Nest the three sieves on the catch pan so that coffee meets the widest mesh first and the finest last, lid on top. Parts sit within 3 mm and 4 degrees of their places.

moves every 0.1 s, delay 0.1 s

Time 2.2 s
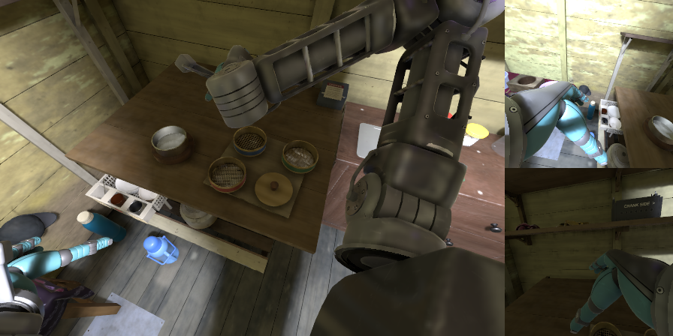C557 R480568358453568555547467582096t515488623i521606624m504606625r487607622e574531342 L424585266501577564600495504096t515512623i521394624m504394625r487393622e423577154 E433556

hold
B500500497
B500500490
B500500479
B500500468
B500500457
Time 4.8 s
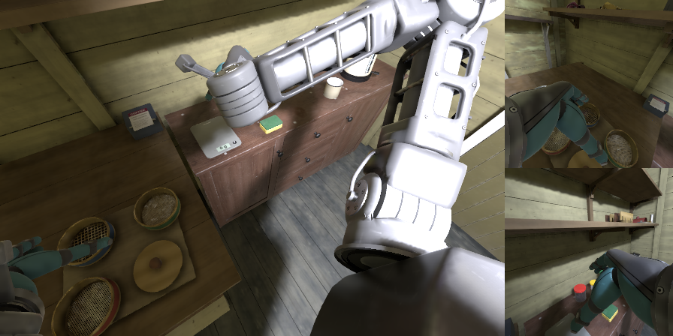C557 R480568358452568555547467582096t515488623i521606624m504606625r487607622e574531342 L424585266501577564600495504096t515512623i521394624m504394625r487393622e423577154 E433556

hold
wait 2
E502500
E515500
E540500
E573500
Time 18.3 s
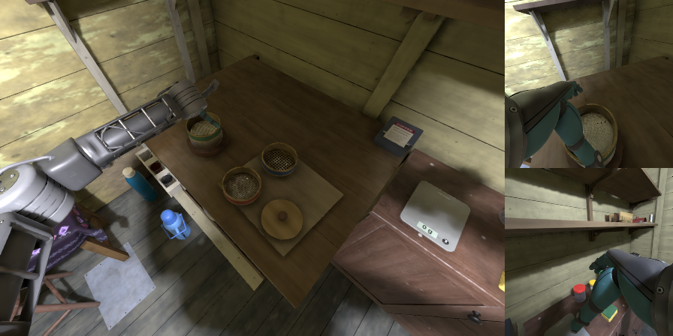C557 R620568279543568559590467473096t515488623i521606624m504606625r487607622e626531183 L456619382527592529573501431096t515536607i521370607m504370609r487370605e400579283 E509556

L530500453498508501500
L531506452498508502500
L531510453498508501500e493502496
L531514453499508501500
L530517454499507501500
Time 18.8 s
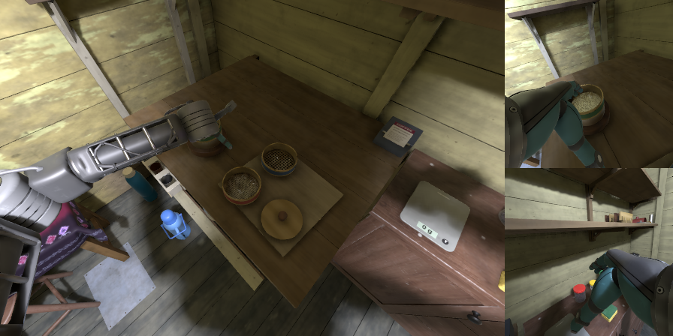C557 R620568279543568559590467473096t515488623i521606624m504606625r487607622e626531183 L473623356529593523561501421096t515536607i521370607m504370609r487370605e395581280 E509556

L530520454498507501500
L530521455498507501500
L528521457499506501500e507509502
L526519462499506501500e508507503
L521516468499505501500e508506503
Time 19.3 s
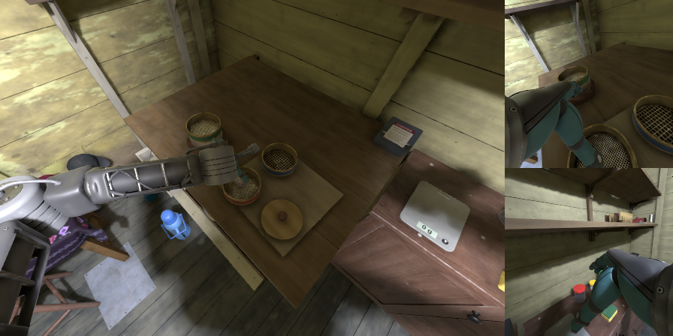C557 R620568279543569559590467473096t515488623i521606624m504606625r487607622e626531183 L486632337529594519553501415096t515536607i521370607m504370609r487370605e398586281 E509556

L515511477499504500500
L510507485499502500500
L504503493
hold
L500500500500501500500
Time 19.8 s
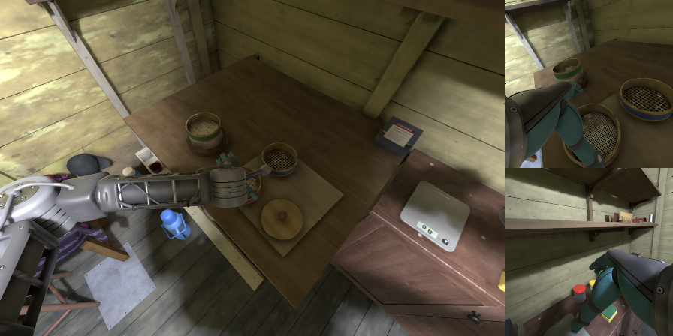C557 R620568279543568559590467473096t515488623i521606624m504606625r487607622e626531183 L491635329529594517550500413096t515536607i521370607m504370609r487370605e400588281 E509556

hold
hold
L500507501
L500514502
L500520501
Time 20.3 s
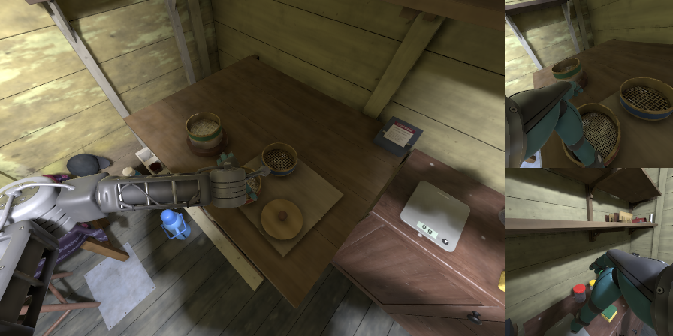C557 R620568279543568559590467473096t515488623i521606624m504606625r487607622e626531183 L491638330529594516549500413096t515536607i521370607m504370609r487370605e400589281 E509556

L500520501t500496504i500507506m500506505r500506505
L500517500t500488509i500513510m500512510r500512510
L500513500t500488509i500513510m500512510r500512510
Lt500491507i500513509m500512509r500513509
Lt500498502i500506504m500504502r500506504
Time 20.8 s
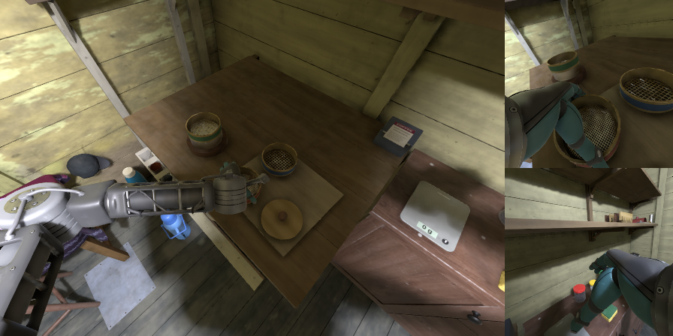C557 R620568279543568559590467473096t515488623i521606624m504606625r487607622e626531183 L491645330529594517549500413096t516528615i521383618m504383620r487385618e400592280 E509556

Lt499499499i500502500m501500498
hold
Lt498493503i499507503m500504502r500505503
Lt498494503i499509504m500507503r500504501
Lt499492504r500505502
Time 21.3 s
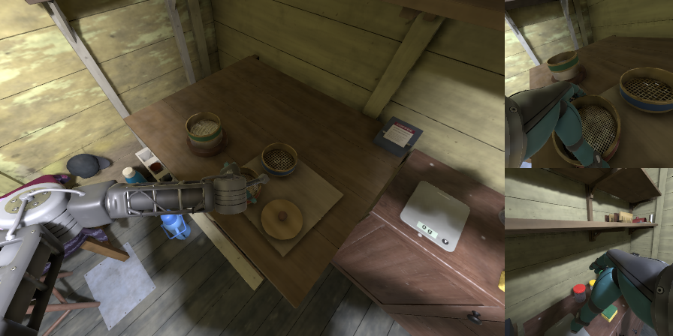C557 R620568279543568559590467473096t515488623i521606624m504606625r487607622e626531183 L491645330529594517549500413096t516524616i522384618m504383619r487386618e401592281 E509556

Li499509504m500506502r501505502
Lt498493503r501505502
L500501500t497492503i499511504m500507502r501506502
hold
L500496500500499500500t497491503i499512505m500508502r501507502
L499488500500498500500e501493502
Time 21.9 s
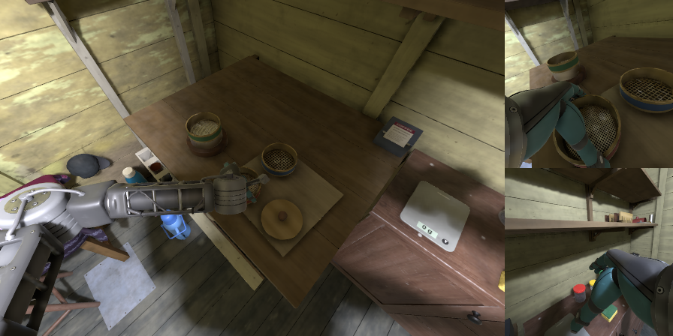C557 R620568279543568559590467473096t515488623i521606624m504606625r487607622e626531183 L491645330529594517549500413096t516523617i522384618m504383620r487386618e401592281 E509556

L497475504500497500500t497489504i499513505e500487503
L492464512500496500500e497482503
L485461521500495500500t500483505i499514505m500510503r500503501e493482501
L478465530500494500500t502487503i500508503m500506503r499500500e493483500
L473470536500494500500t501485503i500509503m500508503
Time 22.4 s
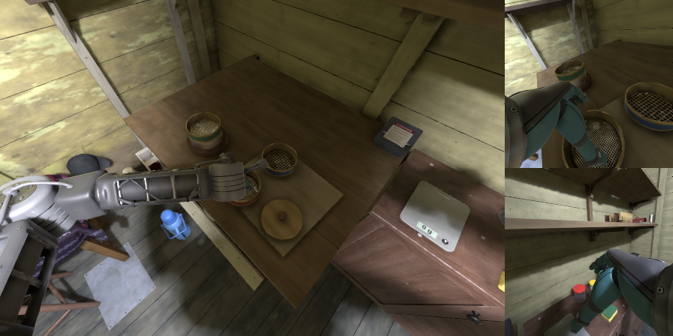C557 R620568279543569559590467473096t515488623i521606624m504606625r487607622e626531183 L487631336528594519555500416096t515508622i521399624m504393623r488392620e399585281 E509556

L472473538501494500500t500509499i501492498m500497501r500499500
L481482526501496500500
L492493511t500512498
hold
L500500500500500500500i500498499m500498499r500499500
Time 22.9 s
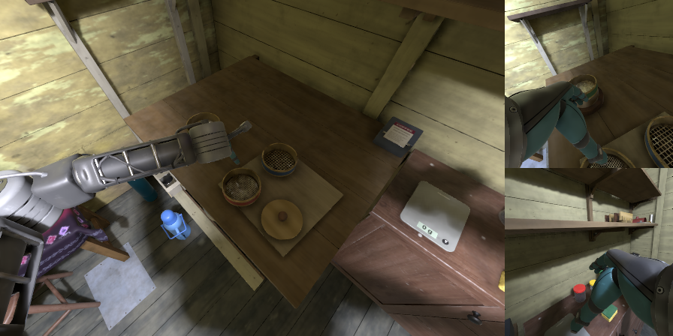C557 R620568279543568559590467473096t515488623i521606624m504606625r487607622e626531183 L477622348527594521560500420096t515514622i521393623m504392624r487391620e396582281 E509556

L503503496500501500500t500509495i500486491m500488492r500492495
L508508489500502500500t501519489i499482488m500480485r500482487
L515516478500504500500t500519486i499485489
L521522469499506500500t499512489i500490491m500490492
L523525465499507500500t499504494r500494495
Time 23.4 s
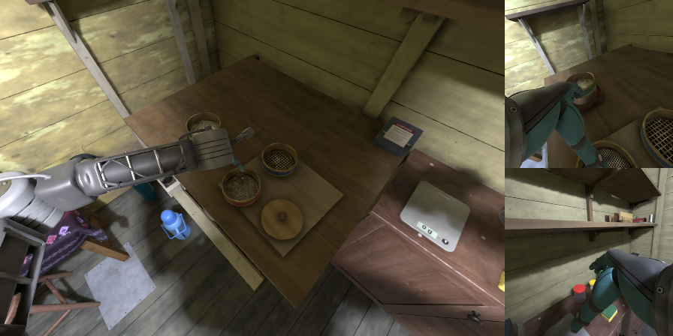C557 R620568279543569559590467473096t515488623i521606624m504606625r487607622e626531183 L483627340528594519556500417096t515535608i521374609m504371609r487373608e397585281 E509556

L522523468500506500500
L518518475500505500500e507507502
L513513482i500499500
L507507490500502500500
hold
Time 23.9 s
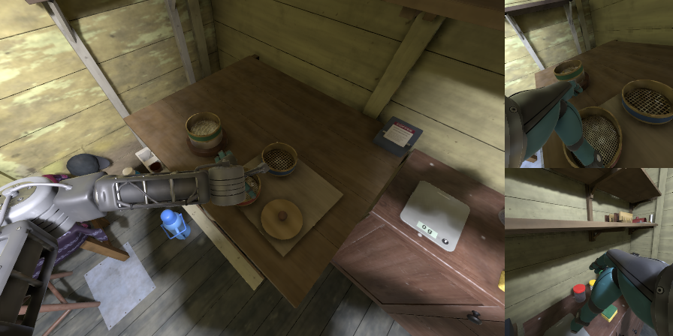C557 R620568279543569559590467473096t515488623i521606624m504606625r487607622e626531183 L491635329529594517550500414096t515536606i521370607m504370608r487369604e400588281 E509556

hold
hold
L499506502
L498513502
L498519502
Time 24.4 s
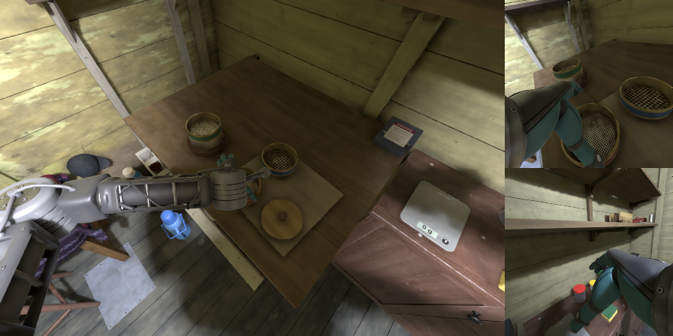C557 R620568279543568559590467473096t515488623i521606624m504606625r487607622e626531183 L491639329529594517550500413096t515536606i521370607m504370608r487369604e400590281 E509556

L499520501t500496504i500506505m500506505r500506505
L500518501t500488510i500512510m500512510r500512510
L501513500i500512510m500512510r500512510
L500507500t500491507i500512509m500512509r500512509
Lt500500501i500509506m500507504r500507504
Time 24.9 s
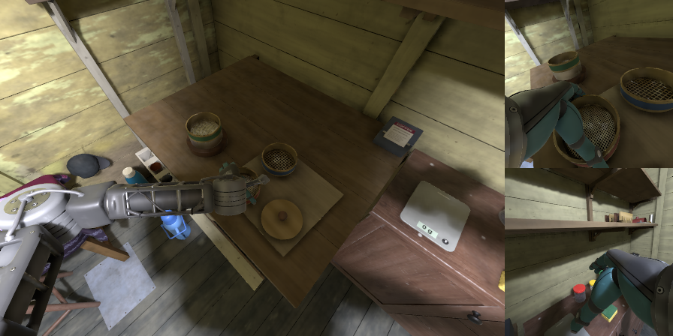C557 R620568279543568559590467473096t515488623i521606624m504606625r487607622e626531183 L491645330529594517550500413096t516528614i521381617m504382619r487383616e400593280 E509556

Lt499500499i500502500m501500498r500503502
Lt499498500i499501499
L501501499t499492504i499505502m500503501r500501500
Lt499490505i499506503m500506503r500503501
Li499507504
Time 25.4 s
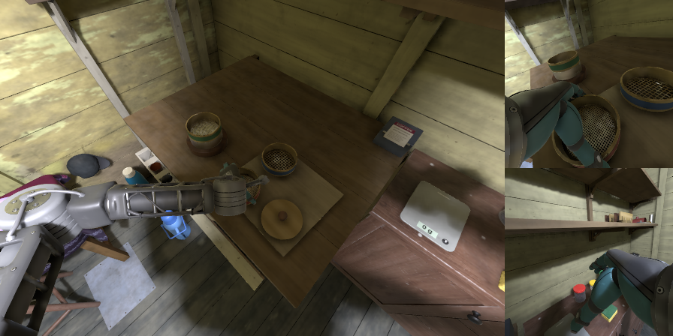C557 R620568279543569559590467473096t515488623i521606624m504606625r487607622e626531183 L491645330529594517550500413096t516524616i522383618m504383619r487385617e400593280 E509556

Lt499492503i499508503m500506502
Lt498492503i499509504m500507502r501504501
Lt498492503i499510504r501505502
hold
L500495500t497491503i499511504m501509502
L499487500499499500500t497490504i499512505m501509503r501506502e500492502
L497475504500497500500e499487503
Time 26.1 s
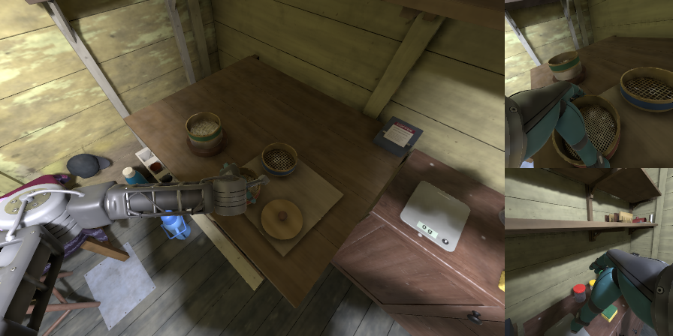C557 R620568279543568559590467473096t515488623i521606624m504606625r487607622e626531183 L490642330529594517551500414096t516523617i522384618m504384620r487386618e400592281 E509556

L492465512500495500500t497488504i499512504r501507502e497483503
L485461521500494500500t498486504i498512504m501509502e493483501
L478464531500494500500t498485505i498512504e490483499
L474469536500494500500t498484505i498513505m501510502e490485498
L472472539500494500500e491486498
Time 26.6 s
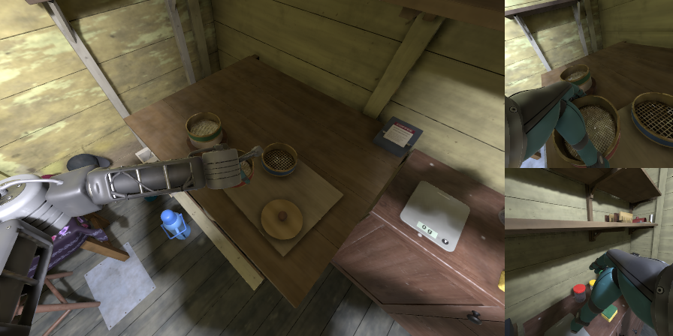C557 R620568279543568559590467473096t515488623i521606624m504606625r487607622e626531183 L481625343527594520559500419096t516522617i522384618m504384620r487386618e397584281 E509556

L471476541500494500500t497483505i498515505m501511502r501508503e494487499
L470481542500494500500t497482505
L469485543501494500500t497481506i498516505
L469490544501494500500t497480506m501512502r502510503
L468495545501494500500t497478507i498517506
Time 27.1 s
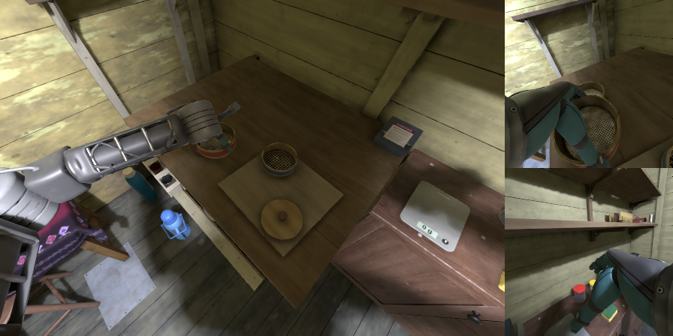C557 R620568279543568559590467473096t515488623i521606624m504606625r487607622e626531183 L466617362525594522566500425096t515523617i521385618m504384620r487386618e396579281 E509556

L469497545500494500500
L468500544500494500500t497475507i498517506e508496504
L468501544501495500500e511496506
L471502541501495500500t498473507i498518505m501512502r502510503e513497506
L476502535501495500500t498472508m501513503
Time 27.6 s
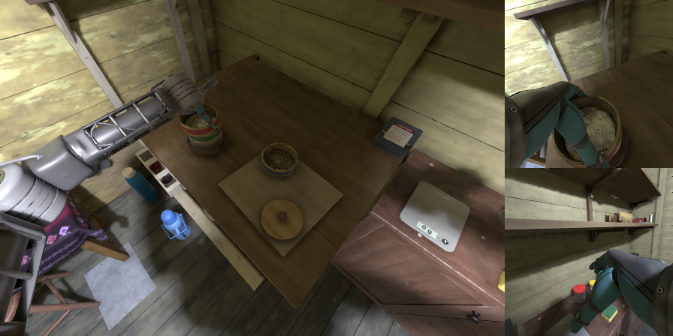C557 R620568279543568559590467473096t515488623i521606624m504606625r487607622e626531183 L450617384524594525573500432096t515523617i521385619m504385620r487387618e401578283 E509556

L482502526t498471508i498519506r502511503
L487501518501498500500
L492501510500498500500t498468508i498520506m502513503
hold
L499500501
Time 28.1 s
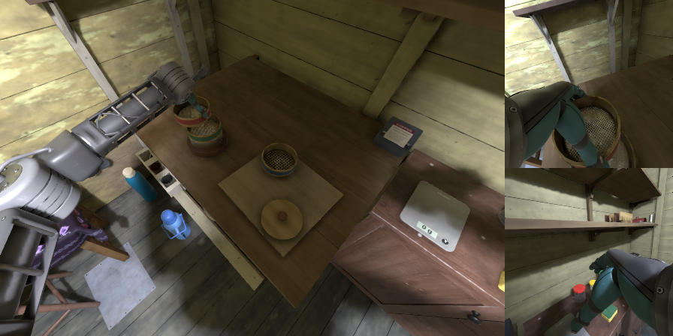C557 R620568279543568559590467473096t515488623i521606624m504606625r487607622e626531183 L444618392523594526576500435096t515523617i522385619m504385621r487387618e405578285 E509556

hold
Lr502512504
L502500499
L508502496
L515503491501500500500i497519505r502514504
L519504488
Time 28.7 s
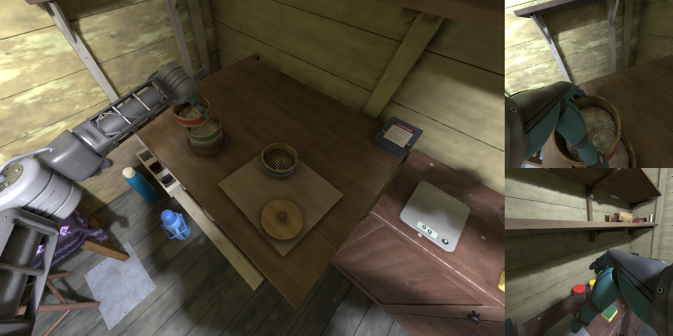C557 R620568279543568559590467473096t515488623i521606624m504606625r487607622e626531183 L446618392522594526576500435096t515523617i522385619m504385621r487387619e405579285 E509556

L518505488
L513506492
L508507496
L503507499t496469508
L501508499
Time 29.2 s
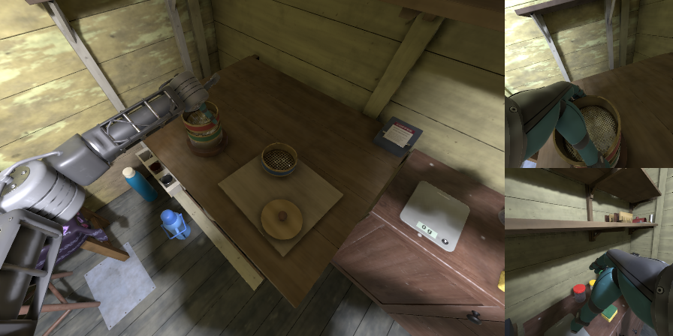C557 R620568279543569559590467473096t515488623i521606624m504606625r487607622e626531183 L453621387522594527576500435096t516524617i521386619m504385621r487388619e406581285 E509556

L500508500
L500507500
L500504500
hold
hold
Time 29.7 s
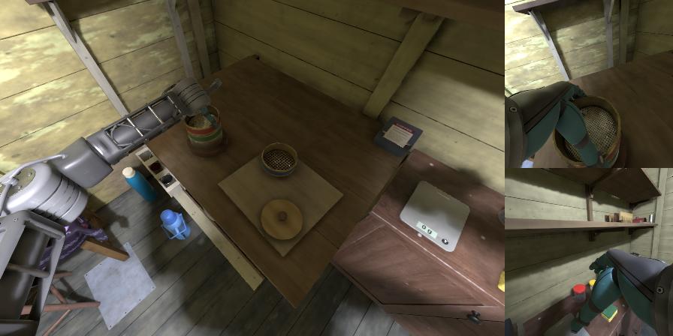C557 R620568279543568559590467473096t515488623i521606624m504606625r487607622e626531183 L453624387522594527576501435096t516524617i521386619m504385621r487388619e406582285 E509556

L500501500t498483506i499509503m501506501r501507502
Lt500499500i500500501m500500501r500500501
Lt500502499i500498499m500498499r500498499
Lt499504497i500497497m500497497r500497497
Lt499505497i499497497m500497496r500497497
Lt499503497
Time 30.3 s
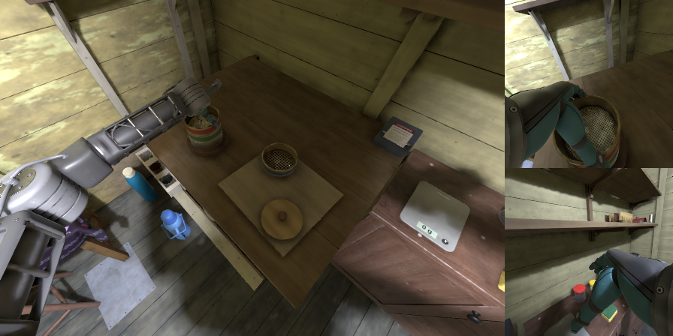C557 R620568279543568559590467473096t515488623i521606624m504606625r487607622e626531183 L453624387522594527576500435096t516527615i522382616m504382619r487384617e406582285 E509556

Li500499499m500497498r500497498
Lt500499500r500495496
Lt500498501
Li500499500
hold
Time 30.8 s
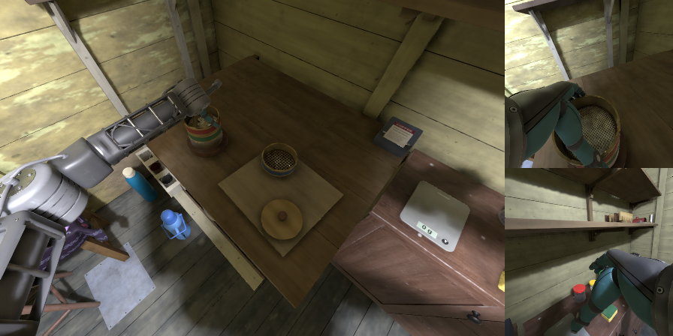C557 R620568279543568559590467473096t515488623i521606624m504606625r487607622e626531183 L453624387522594527576500435096t516528614i521379615m504378616r487378612e406582285 E509556

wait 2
L500490500t499508493i500491492m500491492r500492493e499494500
L501480499501501500500t500508493e498489501
L505467498501503500500e498486501
L511465495500505500500t500502498e500484502
L528472489500507500500
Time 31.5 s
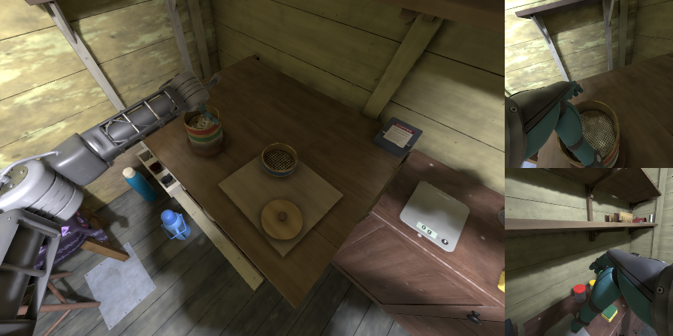C557 R620568279543569559590467473096t515488623i521606624m504606625r487607622e626531183 L455613386523594527574501432096t515536607i521370607m504369608r487370605e405577285 E509556

L542486482500508500500
L552499477500509499500
L552505477500509499500
L552511478500509500500e518505505
L551515479500509500500e519503505
